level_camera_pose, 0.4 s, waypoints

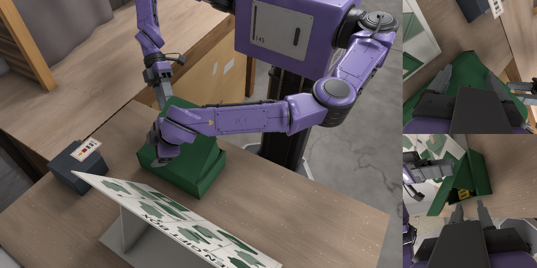R -148 615 676, 21 63 -75, -55 71 44, 34. L -167 630 514, -46 82 36, -10 -44 89, 80. Camera 737, -5 75 66, 100 6 0
R463654419521563425445571544034 L458657379454582536490456589080

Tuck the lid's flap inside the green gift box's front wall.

R461651420550551430470586541034 L458658379455582536490455589080
